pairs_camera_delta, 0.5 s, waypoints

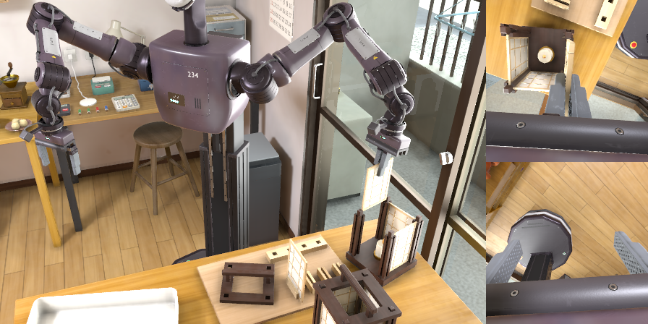R -547 11 1498, 1 85 53, -90 -22 37, 110. L 383 25 1407, -14 89 44, -57 -43 70, 4. Base. Camera 1879, -1 -85 -53

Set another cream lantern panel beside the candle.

R: position x=+0 y=+0 z=+0 rotation rx=-0.1 ry=+0.0 rz=+0.0 | L: position x=+1 y=+89 z=+56 rotation rx=-0.2 ry=+0.0 rz=+0.0 grip=+1 | base forward=+0 left=+0 turn_left=+0.0
